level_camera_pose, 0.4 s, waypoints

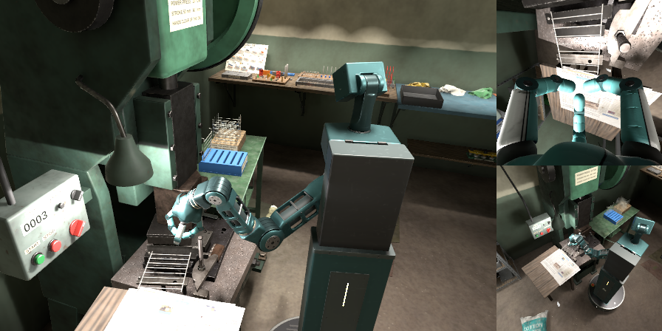R -200 737 878, -32 95 -3, 78 25 -58, 15, tips 0 -16 136, 14 8 136, -14 8 136. Base. Camera 1754, 1 47 88, 100 -3 0
R450684470468595497578525442015t500500500i500500500m500500500 B500500500

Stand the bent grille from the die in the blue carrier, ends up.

R436703471485599499583512446016t500500499i501500500
